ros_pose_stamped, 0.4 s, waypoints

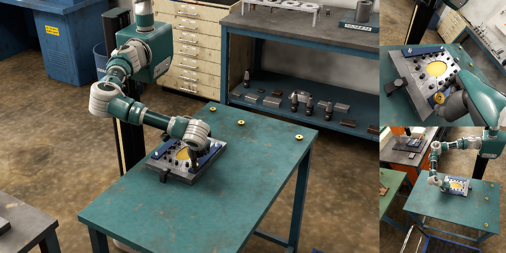R 457 -347 61, 0 1 -100, -42 91 1, 19, tips 15 23 124, 15 71 125, 7 43 69, -10 41 60, -22 40 55. Base. Camera 1051 -1426 993, -42 74 -53, 88 48 -3
pose: {position: {x: 0.4570, y: -0.3473, z: 0.0612}, orientation: {x: -0.213, y: 0.977, z: 0.003, w: 0.002}}
gripper: {position: 0.0191}
thumb: {thumb_x: 0.0146, thumb_y: 0.0227, thumb_z: 0.1240}
index: {index_x: 0.0148, index_y: 0.0710, index_z: 0.1250}
middle: {middle_x: 0.0069, middle_y: 0.0426, middle_z: 0.0690}
ring: {ring_x: -0.0097, ring_y: 0.0409, ring_z: 0.0601}
little: {little_x: -0.0215, little_y: 0.0398, little_z: 0.0546}
base: {forward: 0.0000, left: 0.0000, turn_left: 0.000}

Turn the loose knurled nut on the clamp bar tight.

pose: {position: {x: 0.4556, y: -0.3476, z: 0.0608}, orientation: {x: -0.647, y: 0.762, z: 0.001, w: -0.001}}
gripper: {position: 0.0188}
thumb: {thumb_x: 0.0145, thumb_y: 0.0229, thumb_z: 0.1240}
index: {index_x: 0.0152, index_y: 0.0704, index_z: 0.1251}
middle: {middle_x: 0.0061, middle_y: 0.0430, middle_z: 0.0743}
ring: {ring_x: -0.0096, ring_y: 0.0399, ring_z: 0.0655}
little: {little_x: -0.0211, little_y: 0.0384, little_z: 0.0586}
base: {forward: -0.0001, left: -0.0001, turn_left: 0.000}
